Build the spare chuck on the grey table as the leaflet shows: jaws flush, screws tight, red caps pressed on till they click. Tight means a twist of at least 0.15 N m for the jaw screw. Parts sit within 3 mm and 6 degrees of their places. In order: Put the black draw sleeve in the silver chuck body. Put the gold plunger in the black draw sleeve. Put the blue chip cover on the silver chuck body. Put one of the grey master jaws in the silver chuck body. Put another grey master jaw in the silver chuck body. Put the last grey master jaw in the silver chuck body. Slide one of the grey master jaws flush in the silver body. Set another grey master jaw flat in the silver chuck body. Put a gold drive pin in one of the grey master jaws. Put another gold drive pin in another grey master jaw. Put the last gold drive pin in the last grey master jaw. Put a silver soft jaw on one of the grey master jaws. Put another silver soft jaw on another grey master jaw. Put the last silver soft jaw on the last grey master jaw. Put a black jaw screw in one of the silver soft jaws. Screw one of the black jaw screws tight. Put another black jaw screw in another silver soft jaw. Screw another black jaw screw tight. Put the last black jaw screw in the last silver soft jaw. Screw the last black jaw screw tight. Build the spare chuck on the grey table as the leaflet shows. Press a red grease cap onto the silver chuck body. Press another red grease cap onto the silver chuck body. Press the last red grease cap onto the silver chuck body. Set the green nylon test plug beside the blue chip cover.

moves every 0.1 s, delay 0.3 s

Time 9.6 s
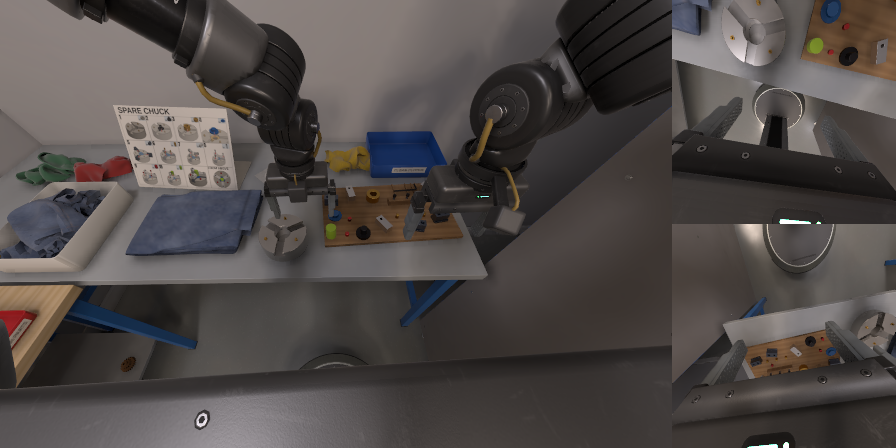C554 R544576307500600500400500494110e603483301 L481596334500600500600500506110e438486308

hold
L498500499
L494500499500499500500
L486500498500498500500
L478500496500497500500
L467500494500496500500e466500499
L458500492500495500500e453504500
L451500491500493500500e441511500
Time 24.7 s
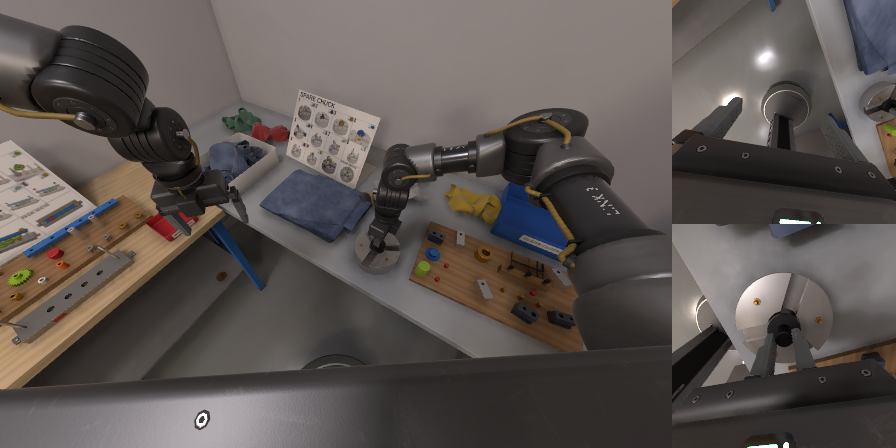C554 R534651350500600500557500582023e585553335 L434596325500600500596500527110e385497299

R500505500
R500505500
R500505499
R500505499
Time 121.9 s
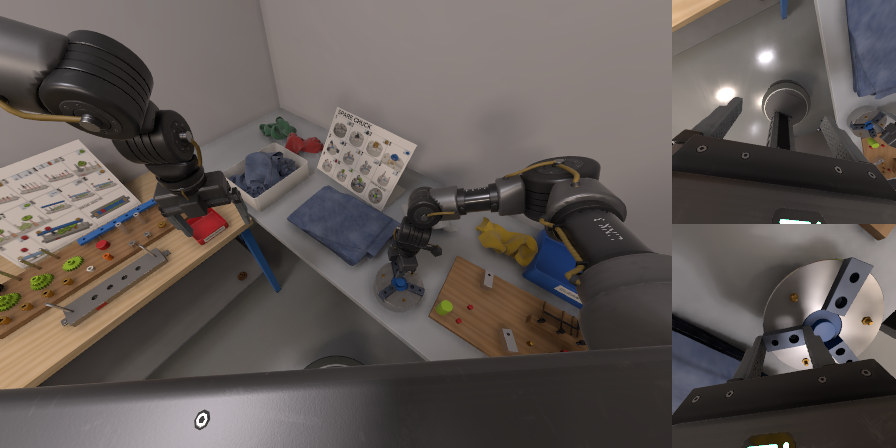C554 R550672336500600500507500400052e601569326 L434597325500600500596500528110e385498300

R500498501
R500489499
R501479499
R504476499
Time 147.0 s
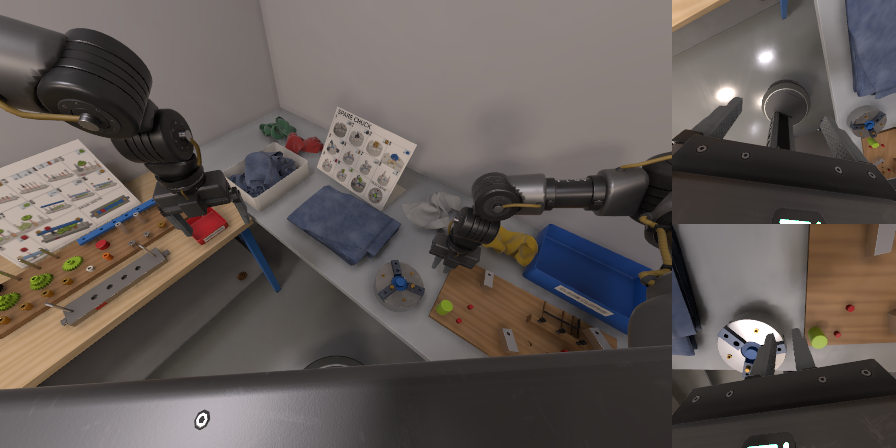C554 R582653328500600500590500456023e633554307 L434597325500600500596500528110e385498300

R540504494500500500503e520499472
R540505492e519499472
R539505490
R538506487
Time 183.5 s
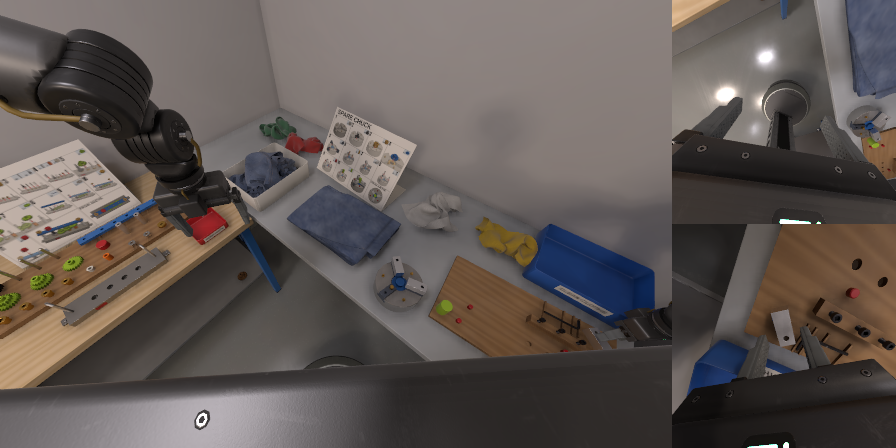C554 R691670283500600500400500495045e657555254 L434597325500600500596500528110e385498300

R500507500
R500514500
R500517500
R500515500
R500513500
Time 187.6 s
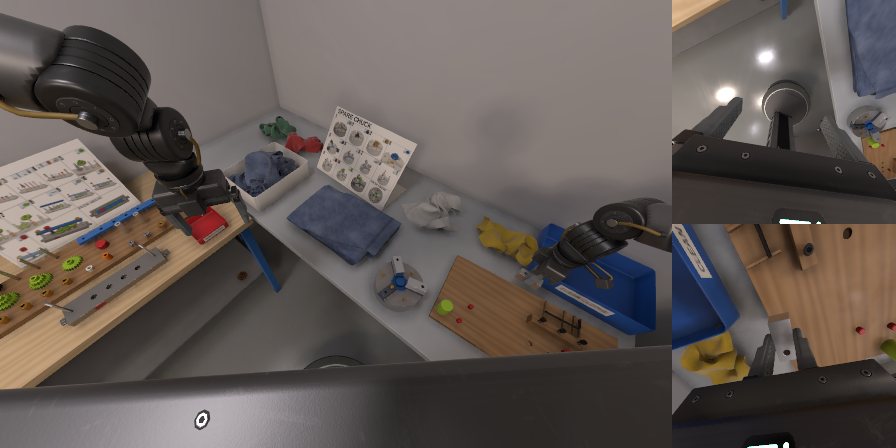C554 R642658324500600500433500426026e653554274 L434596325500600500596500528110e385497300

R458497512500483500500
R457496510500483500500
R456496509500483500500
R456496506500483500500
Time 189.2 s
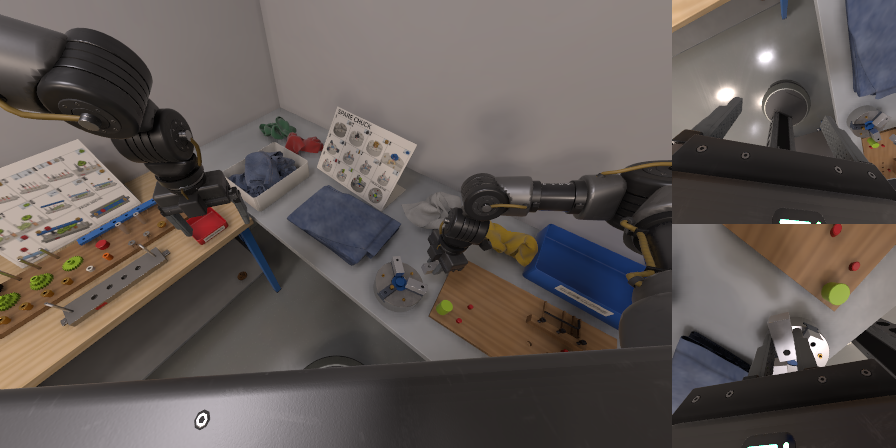C554 R571655328500600500522500402026e626560313 L434597325500600500596500528110e385498300

R458501483500485500500
R465503484500488500500
R473505487500491500500
R482506491500493500500
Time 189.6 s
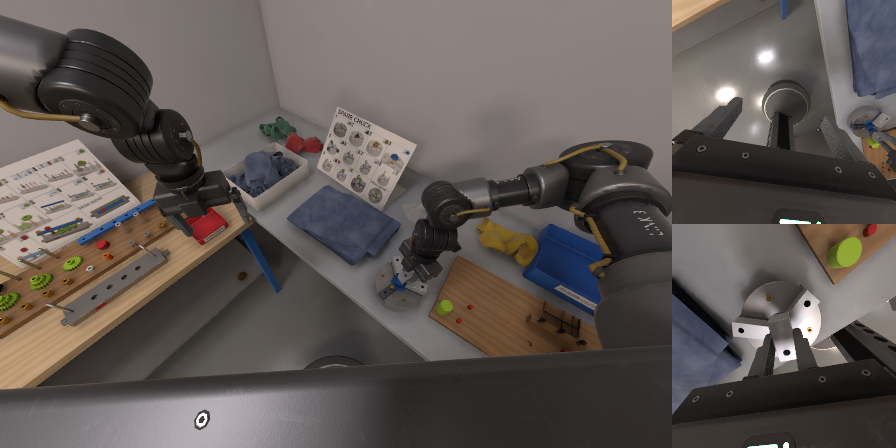C554 R550655321500600500547500412026e605561327 L434597325500600500596500528110e385498300

R489507495500496501500
R495509497
R499510499500499500500
R501510500
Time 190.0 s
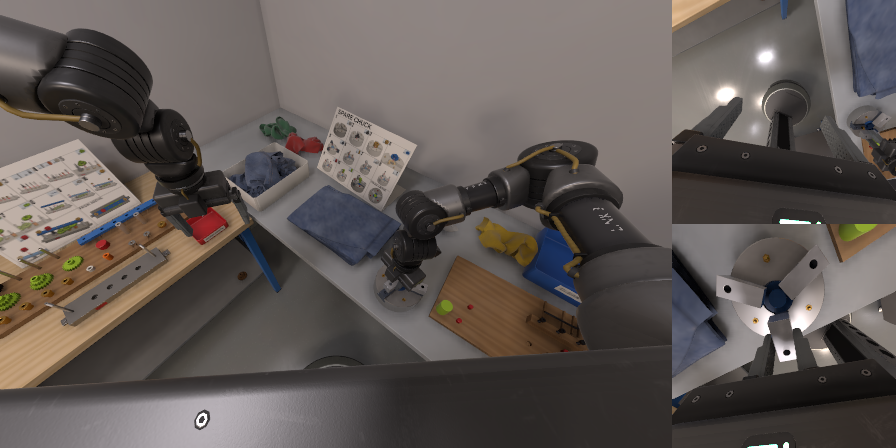C554 R541658317500600500556500417026e595565330 L434597325500600500596500528110e385498300

R500508500500500500500
R500504500
hold
R500500500
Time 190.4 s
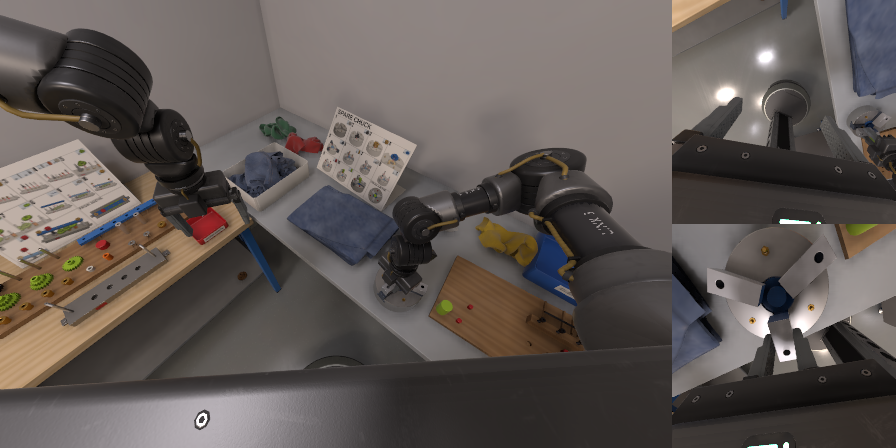C554 R541662317500600500556500417026e595568329 L434597325500600500596500528110e385498300

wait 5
R500500499
R500502499
R500504500
R500506500
R500506500
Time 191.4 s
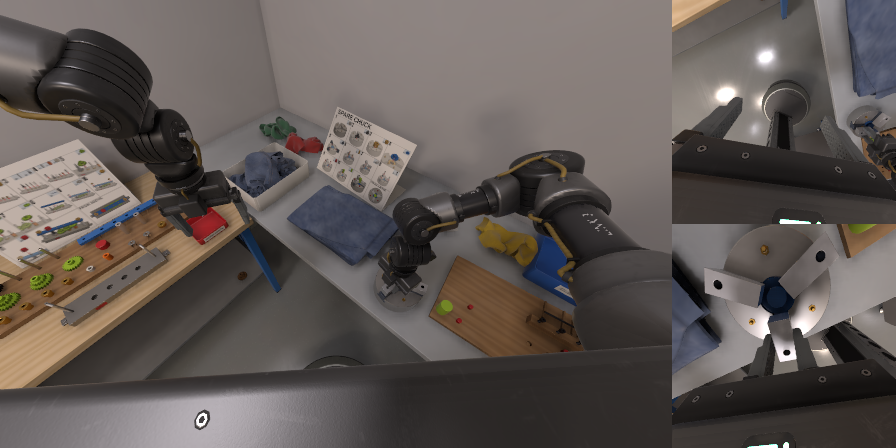C554 R541662317500600500556500417026e595568329 L434597325500600500596500528110e385498300

R500506500
R500505500
R500504500
R500502500
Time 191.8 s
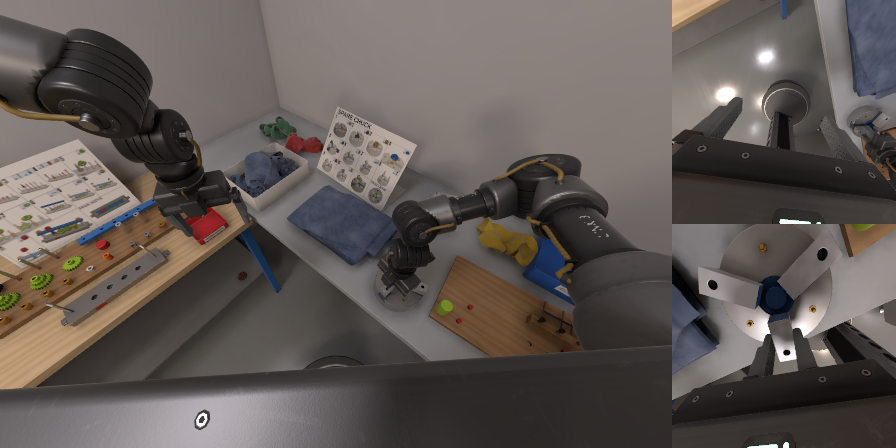C554 R541665317500600500556500417026e595571329 L434597325500600500596500528110e385498300

R500500500
hold
hold
hold
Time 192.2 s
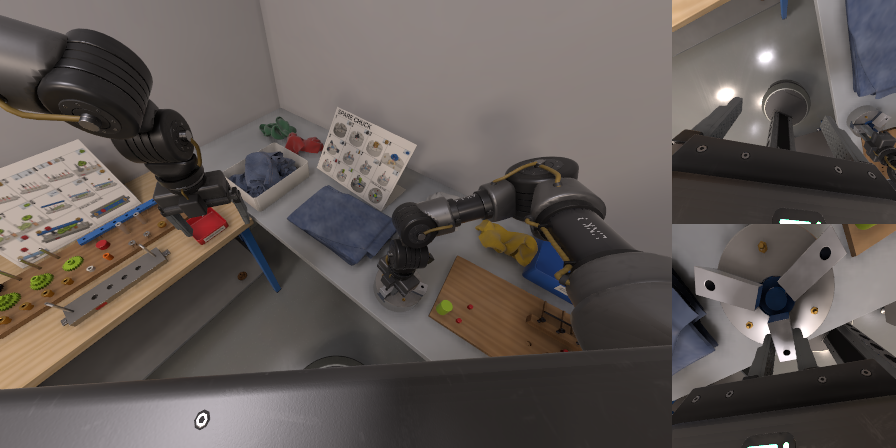C554 R541666317500600500556500417026e595571329 L434597325500600500596500528110e385498301

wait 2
R500500499500500500510
R500499499500500500508
R500495500
R500489500
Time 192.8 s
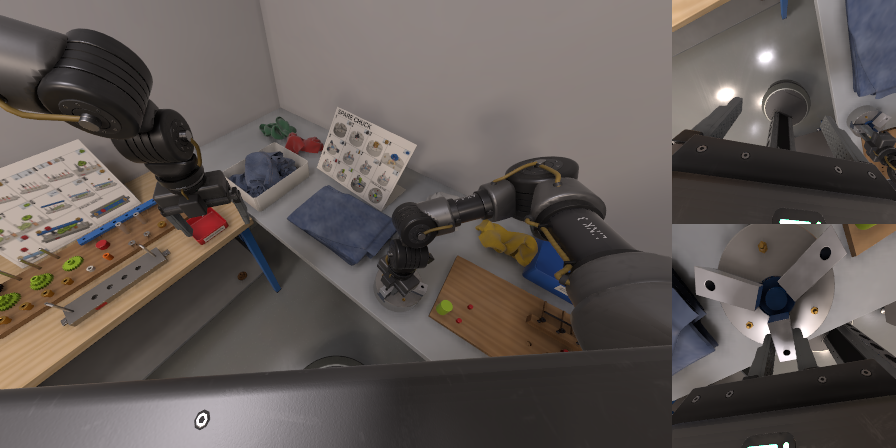C554 R541666317500600500556500417026e595571329 L434597325500600500596500528110e385498300

R501485500
R501483500
R503484502
R507485504e505481502
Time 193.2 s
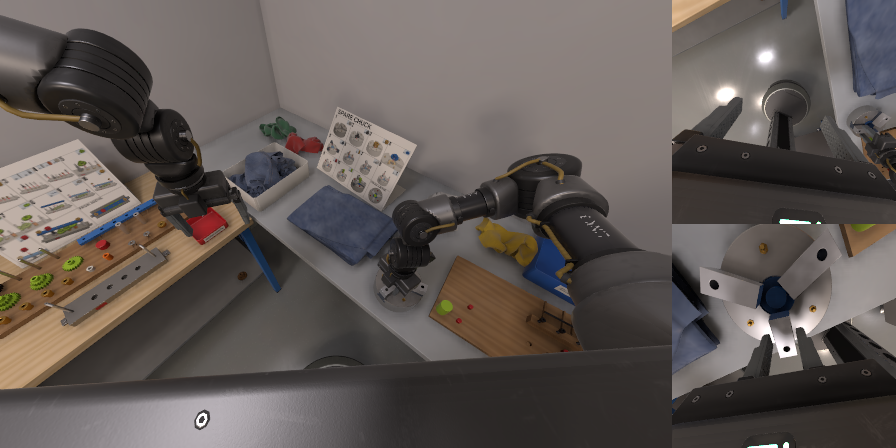C554 R541662317500600500556500417034e595569329 L434597325500600500596500528110e385498300

R514488507500499500500e510477500
R521491510e519479496
R530493513500498500500
R537495515499498500500
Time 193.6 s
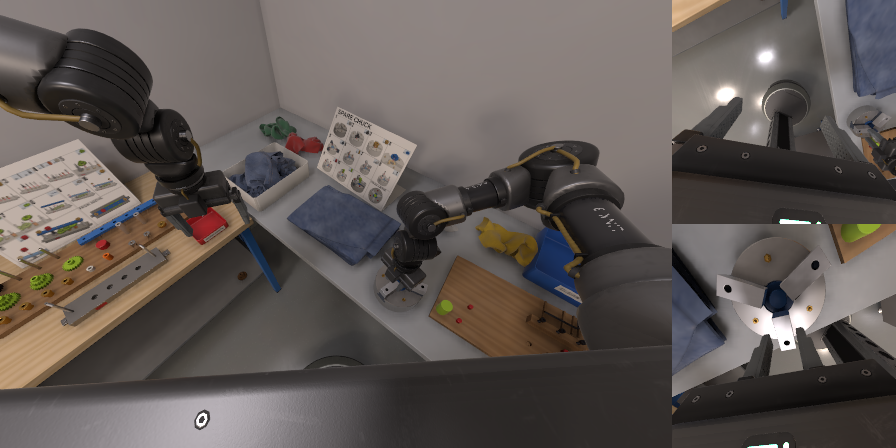C554 R543657318500600500556500417034e596564330 L434597325500600500596500528110e385498300

R542496516500497500500
R545498515500497500497
R546499513500497500500
R546500510500498500500
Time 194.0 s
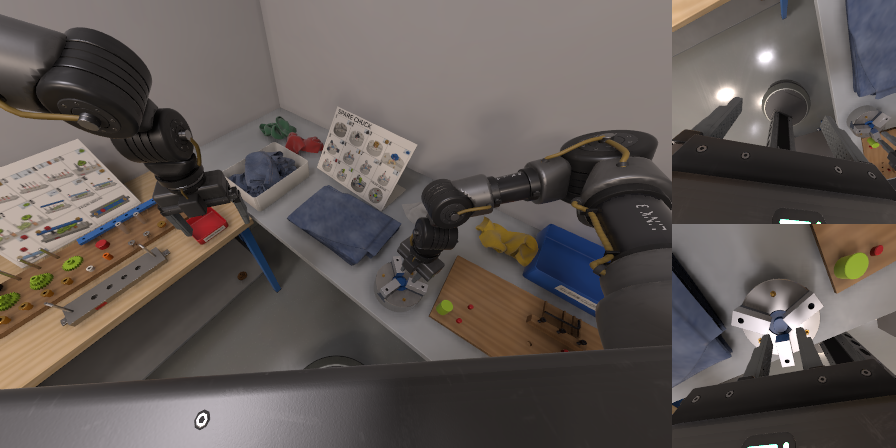C554 R556654323500600500558500419034e608557326 L434597325500600500596500528110e385498300

R544501507500497500500e530493475
R544502505500497499500
R544502503500497499500
R543503500500498500500
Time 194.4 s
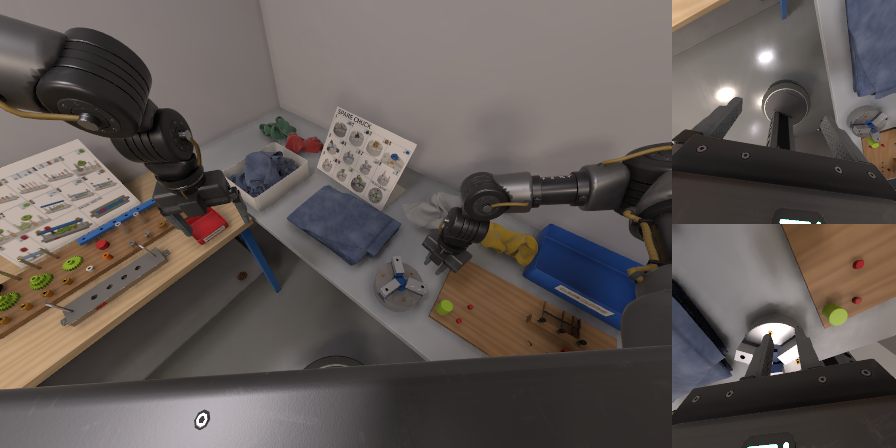C554 R577654329500600500562500422031e627554313 L434597325500600500596500528110e385498300

R543503498501498500500
R542503495501497500500
R541504492500497500500
R540504490500497500497
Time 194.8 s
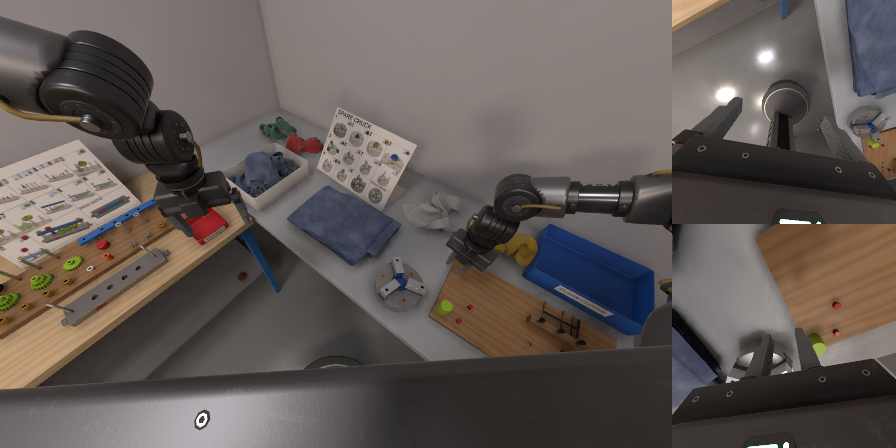C554 R593655329500600499565500424031e635553304 L434597325500600500596500528110e385498300

R540504487500497500497
R540504485
R539505482500498500500
R539505479500497499500
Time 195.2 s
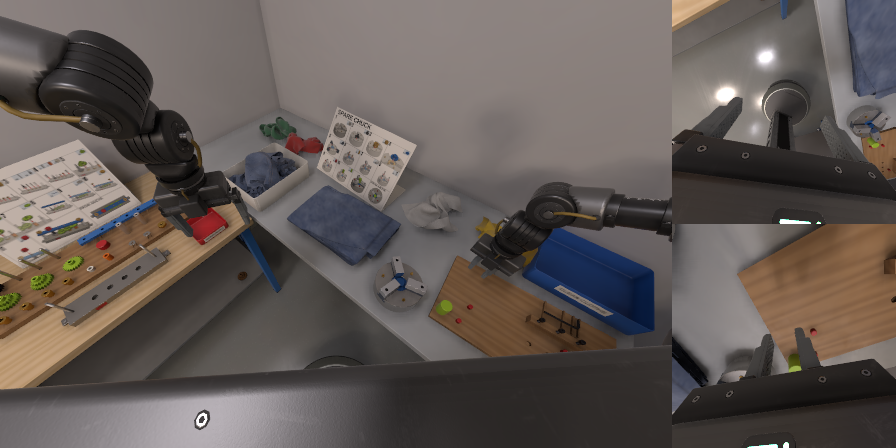C554 R610657326500600500568500427031e644553292 L434597325500600500596500528110e385498300

R539505476500497499500
R538505475500497500500
R536505472500497500500
R536505469500497500500
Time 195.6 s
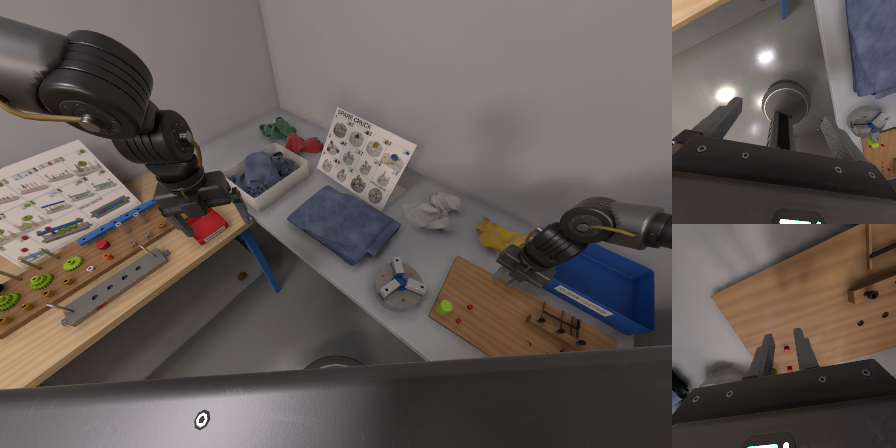C554 R626659318500600500571500430028e651553279 L434597325500600500596500528110e385498300

R534505469
R531506471500498500500
R525506475500498500500
R519506479
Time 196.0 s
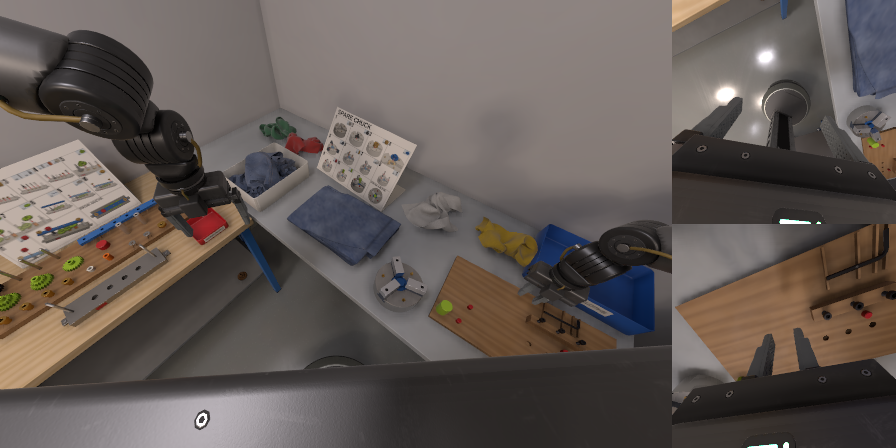C554 R642661306500600500574500432028e656552264 L434597325500600500596500528110e385498300

R513506485500499500500
R508506491
R503506496
R501506498
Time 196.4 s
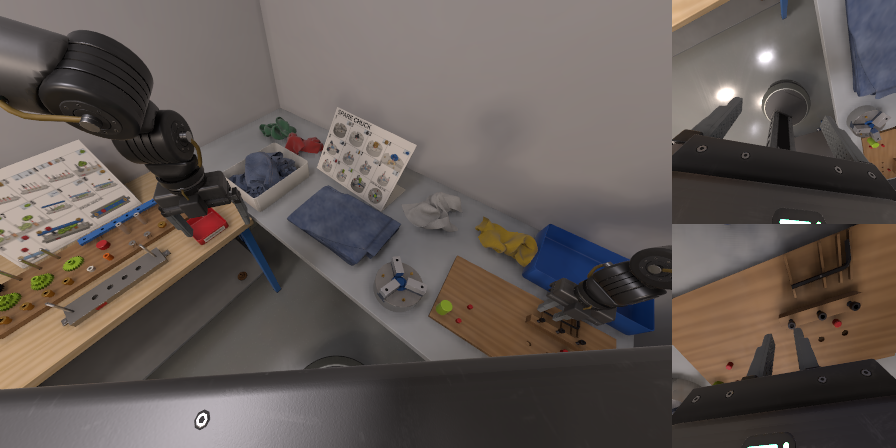C554 R651664297500600500575500434028e658551254 L434597325500600500596500528110e385498301

hold
hold
R499500501
hold
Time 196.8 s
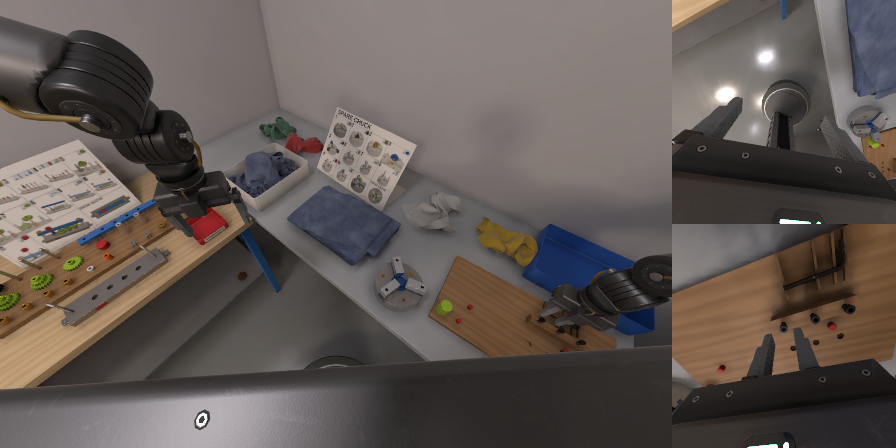C554 R653666295500600499576500434028e658552253 L434597325500600500596500528110e385498300

hold
hold
R500505500
R500511500
R500515500
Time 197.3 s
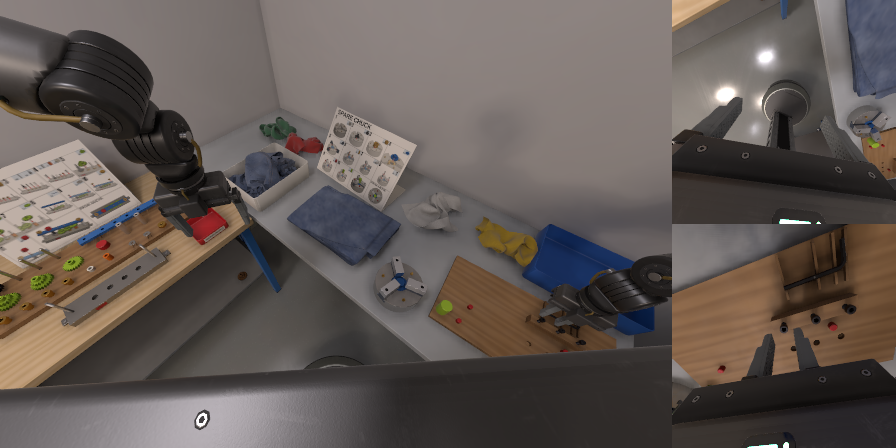C554 R653666295500600500575500434028e658552253 L434597325500600500596500528110e385498300

R500515500
R500512501
R499510500
hold
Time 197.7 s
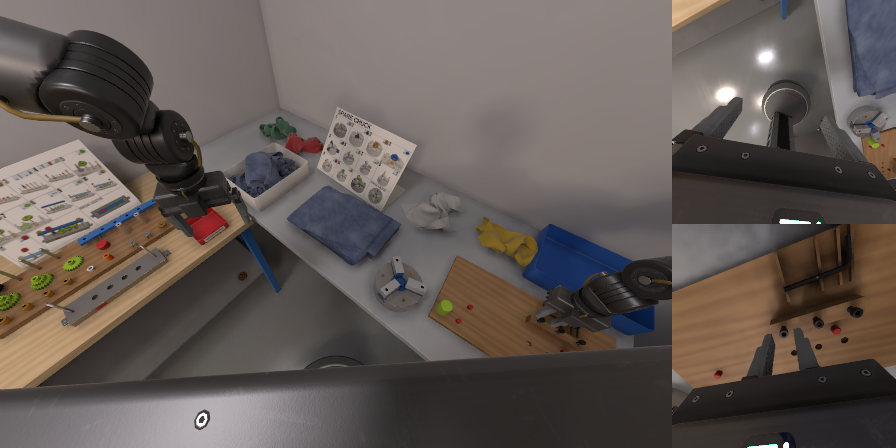C554 R653671295500600499575500434028e657553256 L434597325500600500596500528110e385498300

R500502499
hold
R500500499500500499472
hold
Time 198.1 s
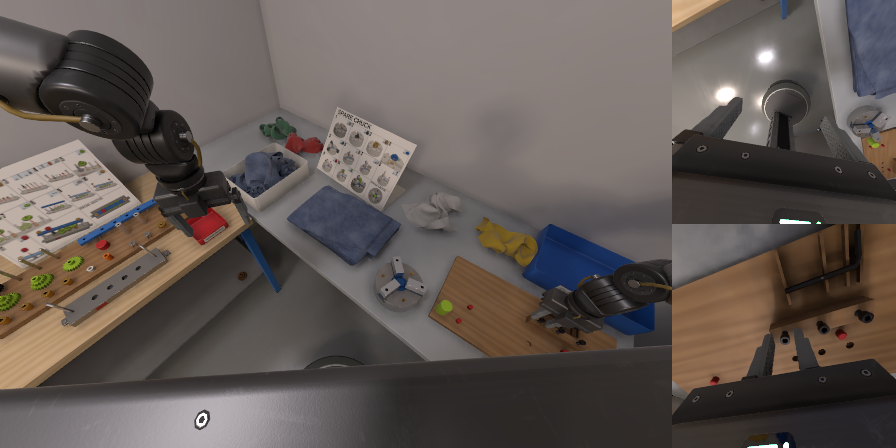C554 R653675295500600500575500434028e657555259 L434597325500600500596500528110e385498300

hold
hold
hold
hold
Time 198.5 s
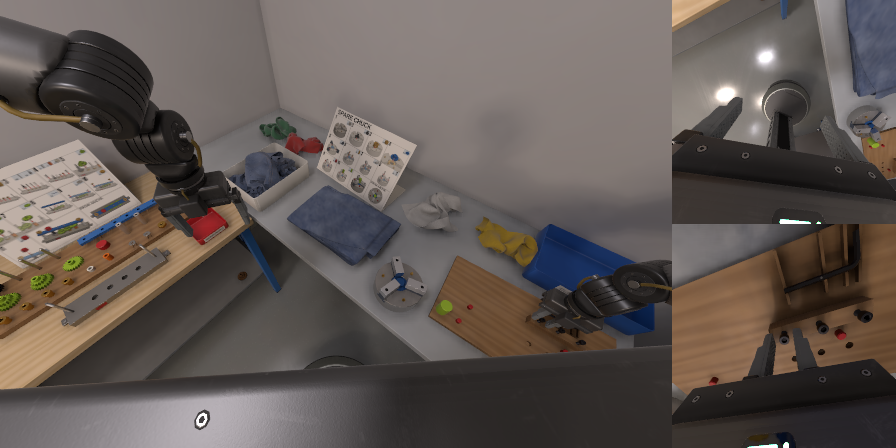C554 R653675295500600500576499434018e657555259 L434597325500600500596500528110e385498300

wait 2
R500493500
R500485500
R500478500
R499476500
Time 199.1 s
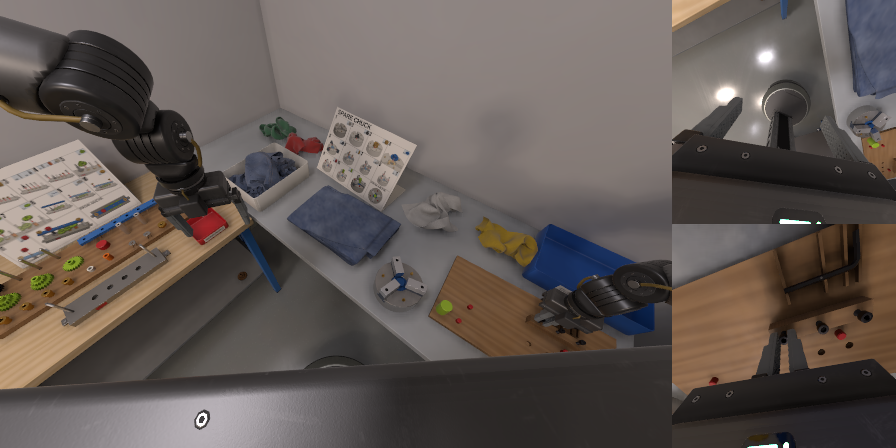C554 R653674295500600500575499434012e657554258 L434597325500600500596500528110e385498300

R497476502500499501500
R494478505500497501500
R489480509500494500500
R483483512500492500500
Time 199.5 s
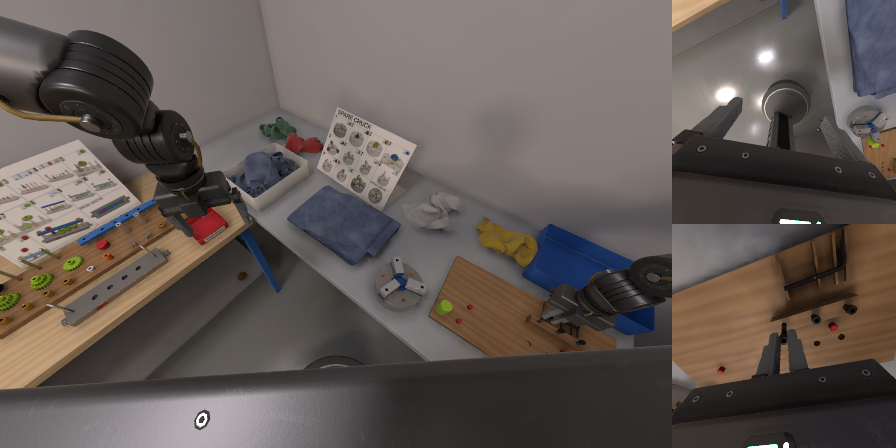C554 R652666295500600500576500434012e658552253 L434597325500600500596500528110e385498301

R476485516500489500500
R470487520500486500500
R464488522500484500500
R461490521499483500500
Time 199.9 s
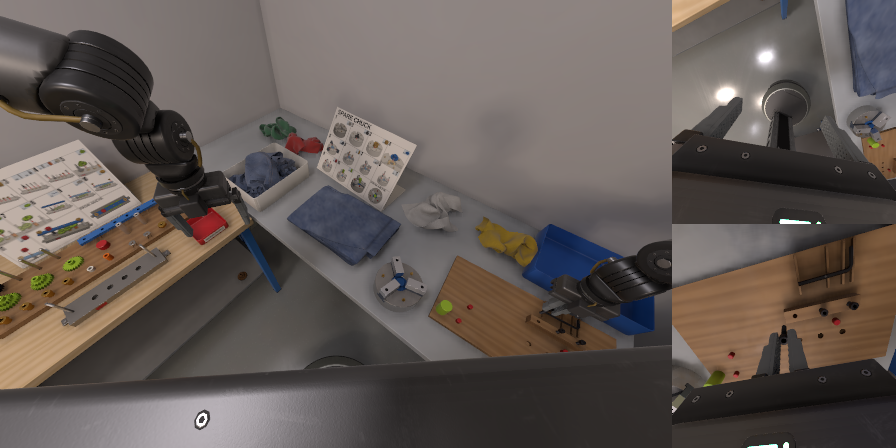C554 R647658299500600500581500442012e658550251 L434597325500600500596500528110e385498301

R460491519499482500500
R460492518500481500500
R459493516500481500500
R459494514500482500500
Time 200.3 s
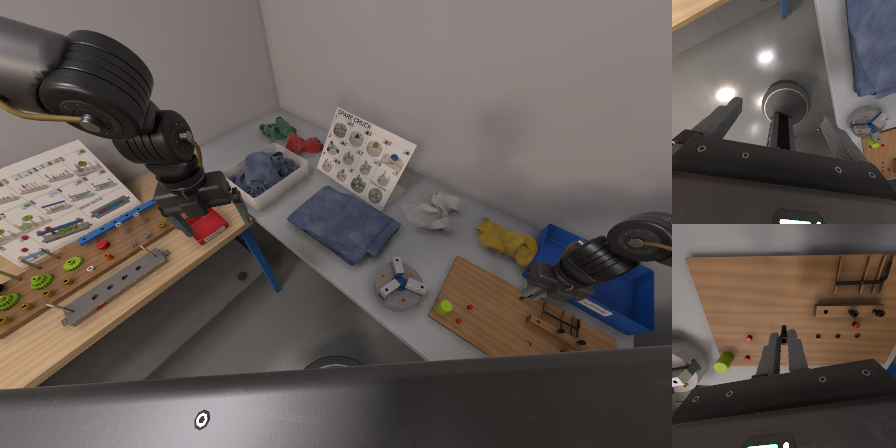C554 R630652309500600500594500465012e656552263 L434597325500600500596500528110e385498300

R458495513500482501500
R458496511500482501500e485500536
R457497509500482500500
R457496507500483500500
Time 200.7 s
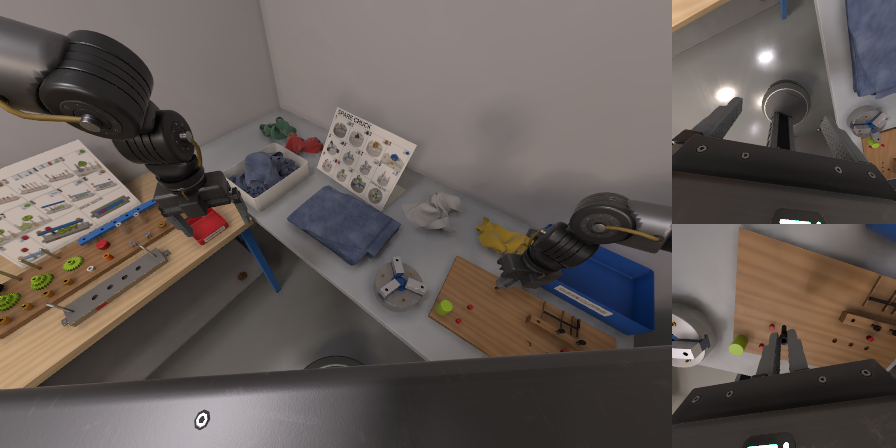C554 R613650315500600500600500491012e652553277 L434597325500600500596500528110e385498301

R456497504499482500500
R456498503500482500500
R456499501500482500500
R456500499500482501500e470503536
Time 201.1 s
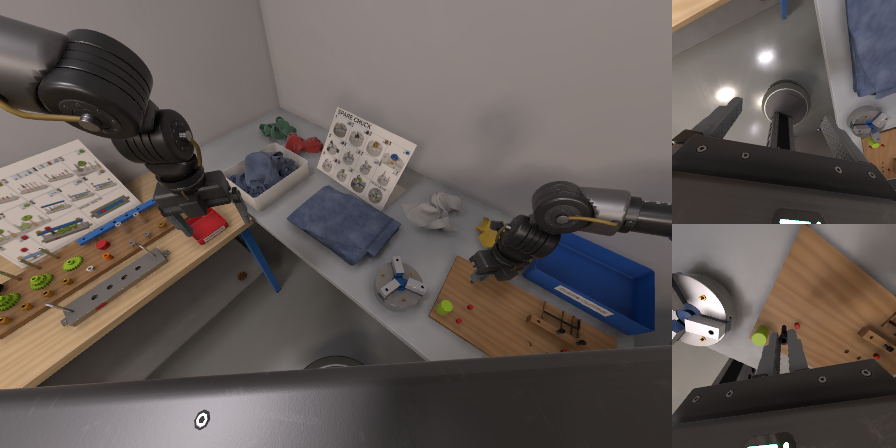C554 R598648318500600500599500514012e646553289 L434597325500600500596500528110e385498300

R458501498500483501500
R462502497500485500500
R468503496500487500500
R474504496500490500500e475501522
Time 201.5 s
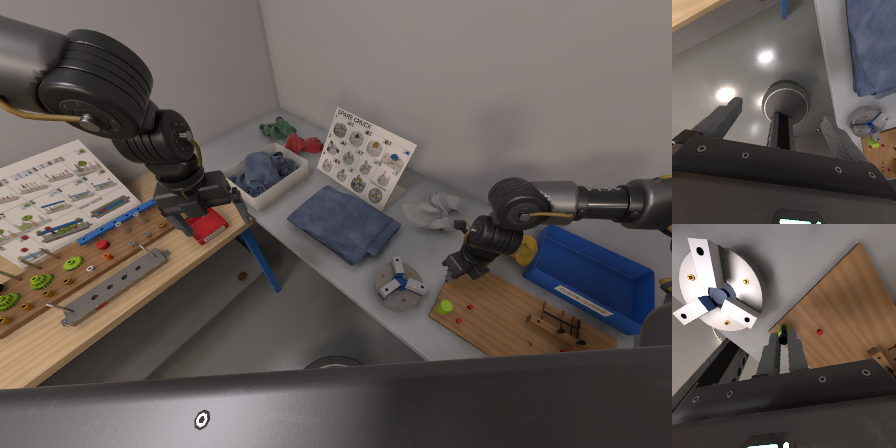C554 R579648318500600500592500539012e635555304 L434597325500600500596500528110e385498300

R483506497500494500500e481499516
R490507498500496500500e486498511
R496508499
R499508500
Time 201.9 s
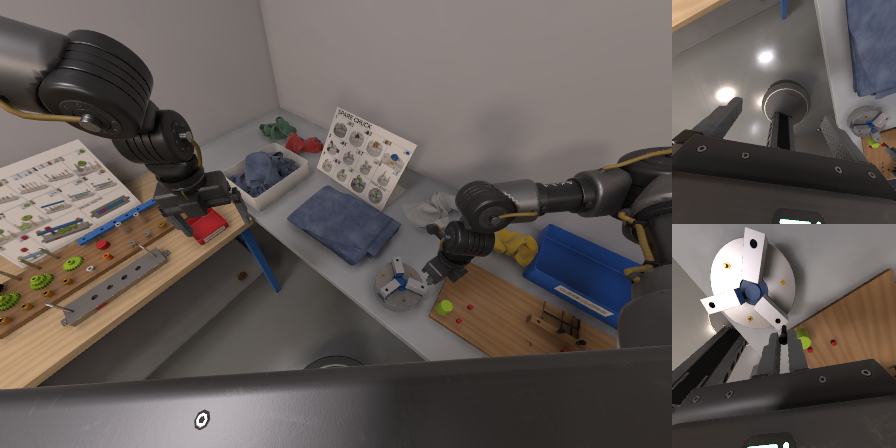C554 R567650316500600500584500554012e623556315 L434597325500600500596500528110e385498300

R500506500
hold
R500500500
hold
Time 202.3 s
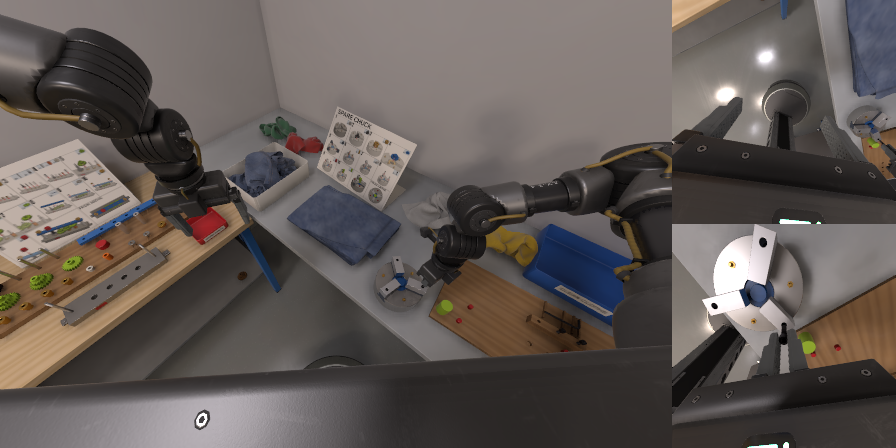C554 R565653316500600500583500556012e619557318 L434597325500600500596500528110e385498300

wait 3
R500500500
R500501500
R499502500
R499504500
R500506500
R501506500
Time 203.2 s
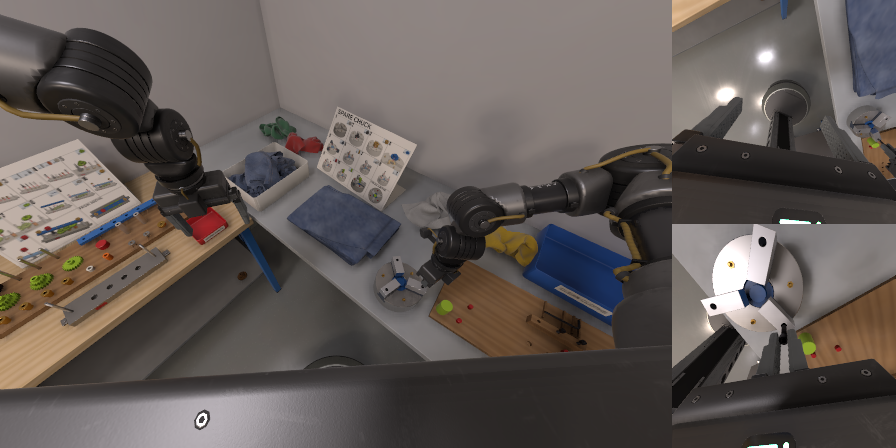C554 R565653316500600500583500556012e619558318 L434597325500600500596500528110e385498300

R501506500
R500506499
R500506499
R500506500
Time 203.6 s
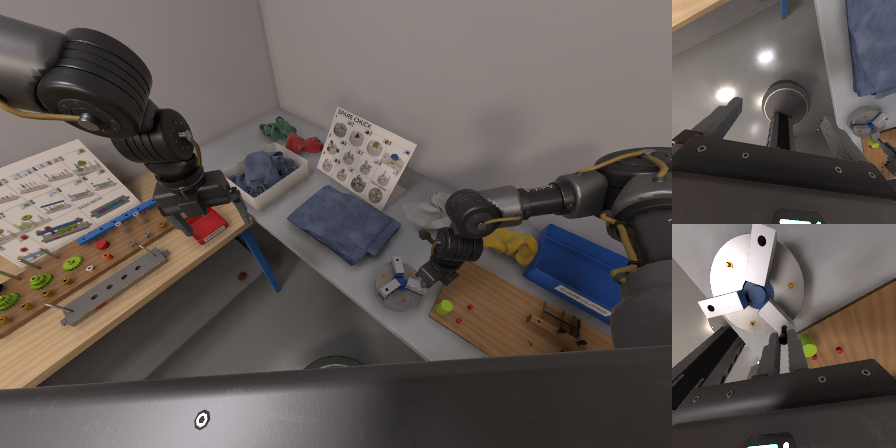C554 R565656316500600500583500556012e619559318 L434597325500600500596500528110e385498300

R500506500
R500506500
R499506500
R499505500
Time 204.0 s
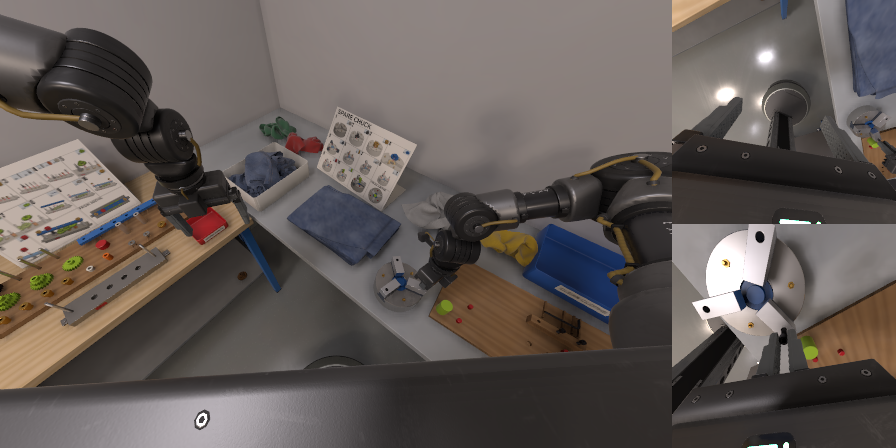C554 R565658316500600500583500556012e619561318 L434597325500600500596500528110e385498300

R500505500
R500506500
R500506500
R500500500
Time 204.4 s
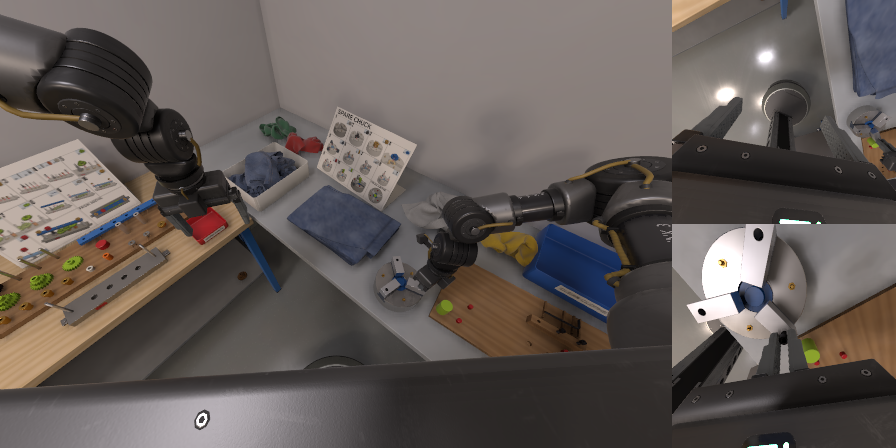C554 R565660316500600500583500556012e619563318 L434597325500600500596500528110e385498300

hold
hold
hold
hold
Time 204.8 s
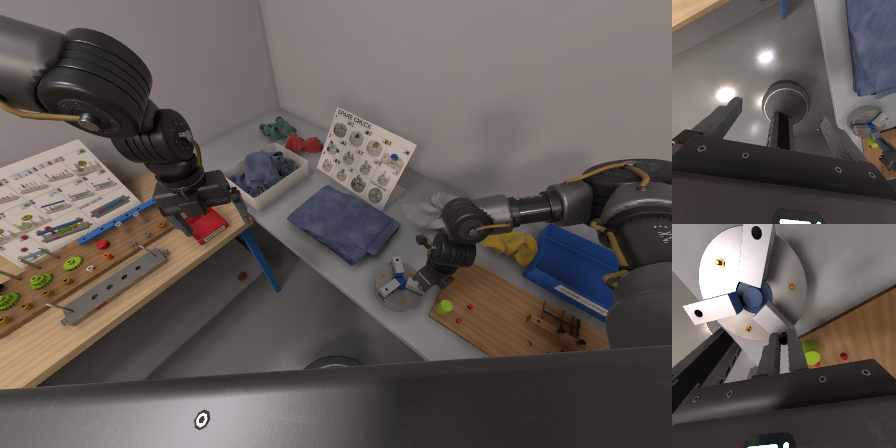C554 R565662317500600500583500556012e619564318 L434597325500600500596500528110e385498301

hold
R500500500500504500500
R500500500500522500500
R500500500500543500500
R500500500500554500500
